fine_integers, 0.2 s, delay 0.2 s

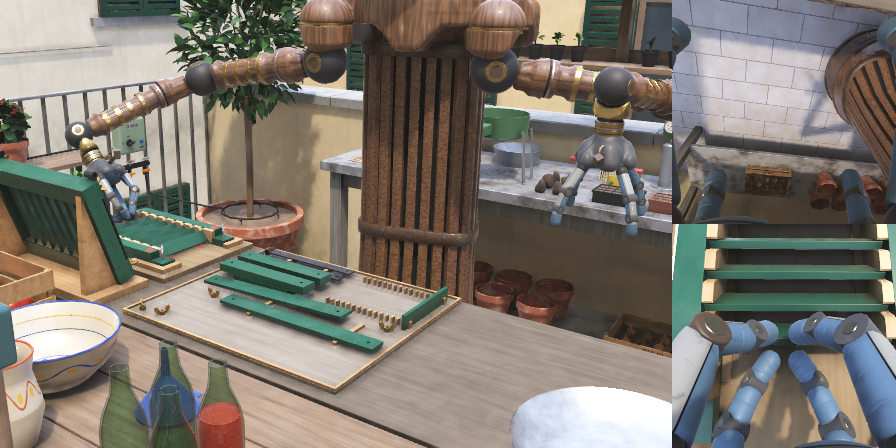R 357 -770 72, 16 63 -76, 56 -69 -46, 23, tips 0 -21 178, 21 -1 178, -1 21 178, -20 1 178. L 396 548 245, 0 0 -100, 63 -77 -1, 195, tips 0 110 179, 110 0 179, 0 -110 179, -110 0 179. Base. Camera 2086 582 728, -89 -35 -31, -37 93 1
35712,-76952,7243,-23957,-6701,-4583,2253,0,-2114,17843,2051,-87,17795,-99,2099,17815,-2042,141,17793,39552,54768,24472,-29533,-10567,32,19540,0,10972,17885,10978,2,17881,0,-10974,17883,-10984,1,17879,0,0,0

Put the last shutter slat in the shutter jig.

37229,-69226,10533,-24517,-6853,-4213,2550,0,-2263,17890,2211,-37,17862,-43,2180,17866,-2195,75,17864,39504,54799,24472,-29533,-10566,30,19540,0,10972,17885,10978,2,17881,0,-10974,17883,-10984,1,17878,7,-5,1
